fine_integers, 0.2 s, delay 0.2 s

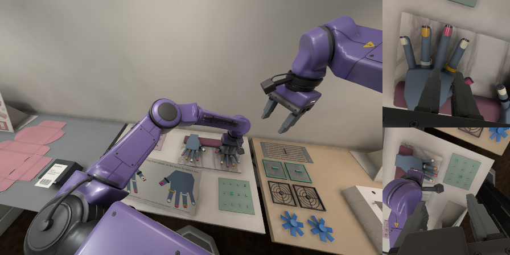R 498 -97 423, 0 0 -100, -71 -71 1, 60. L 560 5 104, -2 5 -100, -33 94 5, 20. Base. Camera 124 32 705, 63 27 -73, 40 -92 0
49792,-9657,42255,28994,-11982,-53,6000,55987,528,10361,5189,-30873,-841,2000,0,0,0

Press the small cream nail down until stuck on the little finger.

49782,-9648,42280,28998,-11983,-52,6000,55607,-4430,10206,-4985,-31138,-1476,2000,3,-1,-1
